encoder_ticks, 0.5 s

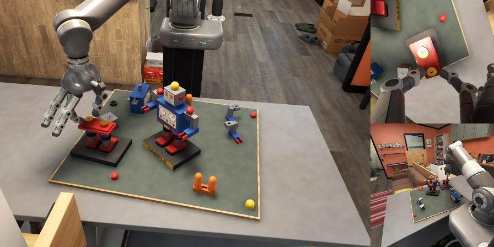R joints 11 55 -25 60 -2 82 -18, 715 -277 168, 1 0 -100, 78 -63 1, 33, tips 0 -29 176, 30 125 157, 0 27 178, -30 124 157. Torso joints 788. Base. Camera 1499 43 752, -80 -1 -60, -4 100 5
2170,2670,1769,2729,2023,2979,1842,33,0,-29,176,30,125,157,0,27,178,-30,124,157,788,0,0,2048

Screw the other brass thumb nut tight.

2240,2652,1909,2732,1913,2958,1210,32,0,-28,176,30,124,157,0,27,178,-30,124,157,788,0,0,2048
